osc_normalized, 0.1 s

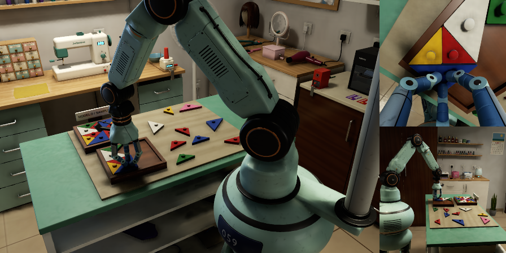R 129 -429 56, -2 0 -100, -100 2 2, 9, tips 0 -10 147, 12 7 147, -12 7 146. Base. Camera 592 374 672, -60 -65 -48, -73 68 -1

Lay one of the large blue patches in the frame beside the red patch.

[0.001, 0.006, -0.005, 0.000, 0.000, 0.000, 1.00, 0.000, 0.000, 0.000, 0.000, 0.000, 0.000, 0.000, 0.000, 0.000, 0.000, 0.000, 0.000]
